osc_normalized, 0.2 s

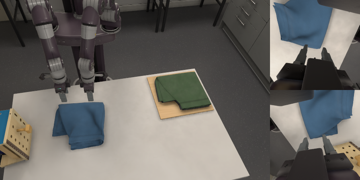R 485 -73 154, 11 0 -99, 99 1 11, 51. L 484 67 148, 11 0 -99, -99 -1 -11, 50. Base. Camera 1191 196 1139, -59 9 -80, 9 99 5

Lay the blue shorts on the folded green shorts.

[-0.048, -0.020, -0.188, 0.035, -0.066, 0.000, -0.52, -0.063, 0.046, -0.187, -0.029, -0.063, 0.000, -0.66, 0.000, 0.000, 0.000]
